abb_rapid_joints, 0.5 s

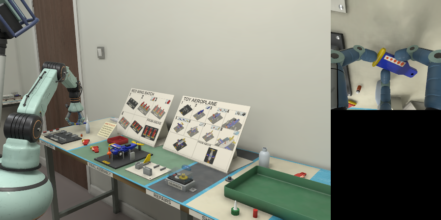R joints -42 41 67 -9 64 67, 447 416 39, 0 0 -100, 93 -36 0, 34, tips 0 -25 132, 22 12 133, -22 12 132. Torso joints 149. Base. Camera -495 -1267 518, 71 67 -21, 68 -73 -2
MoveAbsJ [-42.4,41.0,66.6,-8.6,63.8,66.5], vmax, fine, tool0;
g_MoveTo 34.1;
Set_thumb [0.0,-24.5,131.6];
Set_index [22.1,11.9,132.5];
Set_middle [-22.4,12.1,132.2];
Set_torso [148.8];
Set_base [0.0,0.0,0.0];

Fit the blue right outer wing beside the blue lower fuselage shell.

MoveAbsJ [-41.8,32.0,68.4,-8.0,70.6,61.7], vmax, fine, tool0;
g_MoveTo 19.4;
Set_thumb [0.0,-23.6,131.3];
Set_index [17.1,10.9,129.5];
Set_middle [-17.5,10.2,129.8];
Set_base [0.0,-0.1,0.0];
